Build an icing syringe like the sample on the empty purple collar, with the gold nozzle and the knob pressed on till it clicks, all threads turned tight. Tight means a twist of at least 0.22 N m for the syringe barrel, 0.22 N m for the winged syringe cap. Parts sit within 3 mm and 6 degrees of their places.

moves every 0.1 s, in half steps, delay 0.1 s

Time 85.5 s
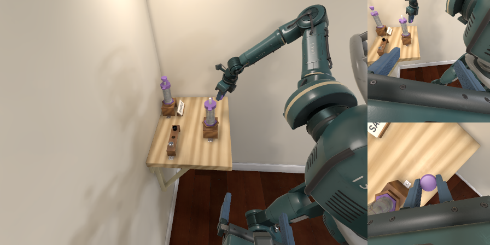C543 R529653458475594523566500575029e607560434 L529611297525530592593519469110e553650215

R468416432498492500500e512484486
R465426422500494502500e502486490
R462436415500494502500
R461446413498492500500
R463464424
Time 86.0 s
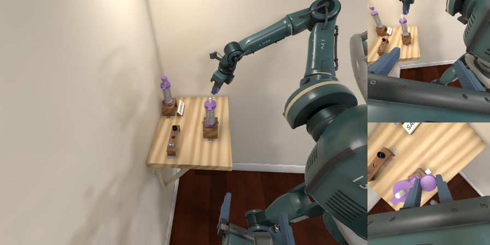C543 R521632438473594521561500579029e606556431 L529611297525530592593519469110e553650215

R471480441
R485494467
R496498489
hold
hold
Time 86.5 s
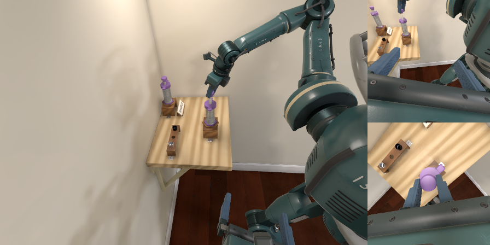C543 R516628428473594520560500580029e602554431 L529611297524530592593519469110e553650215

R498508502
R498516502
R500518500
R500514500
R500514500
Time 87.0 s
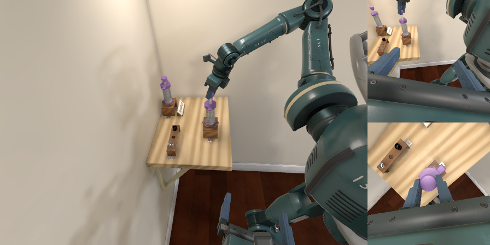C543 R515631428473594520560500580029e600555431 L529611297524530592593519469110e553650215

R500516500
R500516500
R500516500
R500520500
R500528500
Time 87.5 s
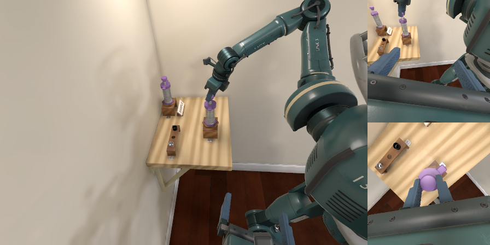C543 R515634428472594520560501580029e599555432 L529611297524530592593519469110e553650215

R502532500
R502534502
R502534502
R502534502497500495500
hold
hold
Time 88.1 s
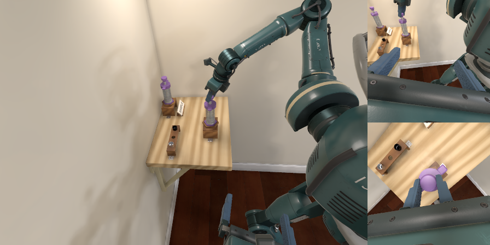C543 R515634428470593521560501580029e600555432 L529611297524530592593520469110e553650215

R502518500
R502500500
R502484500
R502472500
R500476500
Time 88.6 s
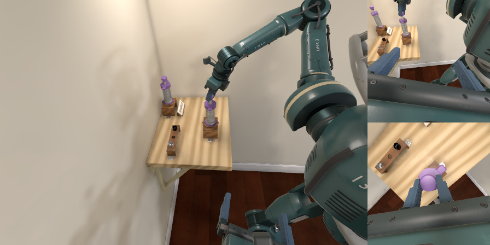C543 R515631428473594520560501580029e601555431 L529611297524530592593519469110e553650215

R500490500
hold
hold
R500512500
R500522500
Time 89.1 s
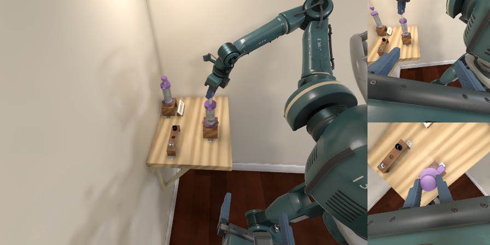C543 R515630428473594520560500580029e601555431 L529611297524530592593519469110e553650215

R500522500
R500512500
hold
R500502498500500500514
hold
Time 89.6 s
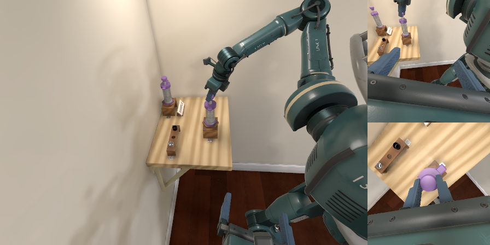C543 R515634428473594520560501580032e600555432 L529611297524530592593519469110e553650215

R500500500
hold
hold
hold
R509476493
R518452487
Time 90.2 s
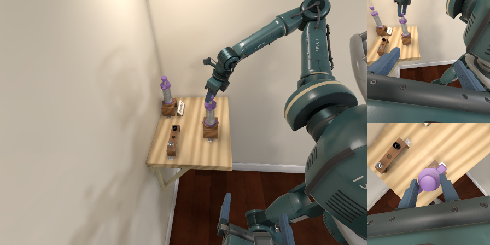C543 R516633428473594520560500580043e601555431 L529611297524530592593519469110e553650215

R530432478e543504494
R536424473e550522506
R543426468e547530507
R548432465e539532510
R541444468e530522505
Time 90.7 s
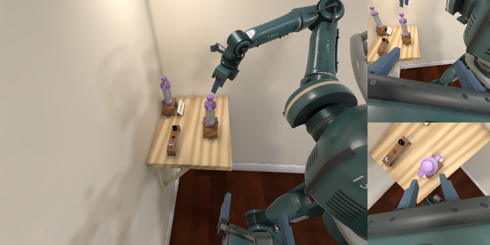C543 R525615421472594520560500580043e613560432 L529611297525530592593519469110e553650215

R532462477
R518482487
hold
R500500500
hold
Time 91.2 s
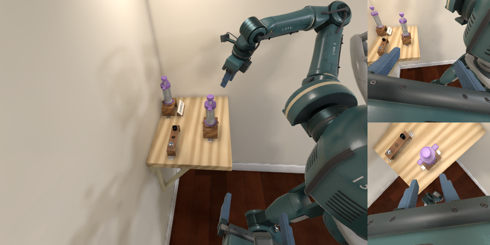C543 R530607417473594520560500580043e616560431 L529611297524530592593519469110e553650215

hold
hold
hold
hold
hold
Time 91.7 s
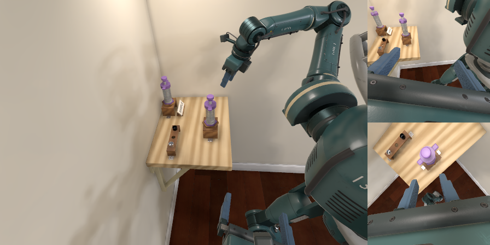C543 R530607417473594520560500580043e616560431 L529611297524530592593519469110e553650215

hold
hold
hold
hold
hold
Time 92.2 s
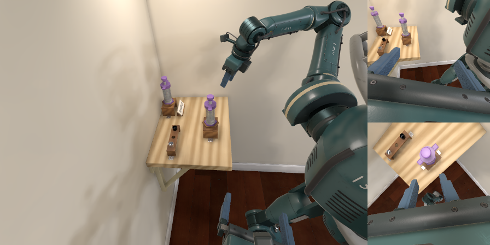C543 R530607417473594520560500580043e616560431 L529611297524530592593519469110e553650215

done
